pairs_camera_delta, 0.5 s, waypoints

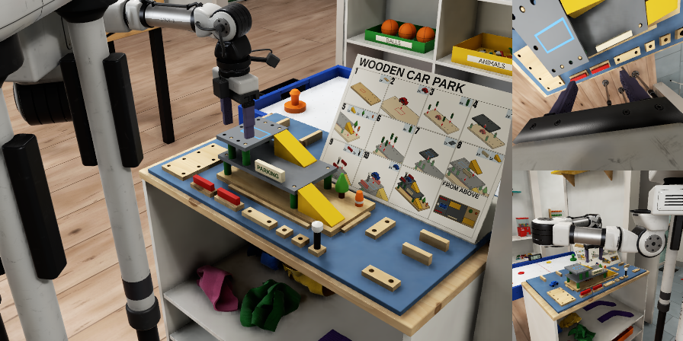R -38 -97 1323, 5 87 49, 54 39 -74, 77. Base. Camera 757, -4 -87 -49

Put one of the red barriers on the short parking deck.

position x=-27 y=+51 z=+6 rotation rx=-0.8 ry=-9.2 rz=-5.2
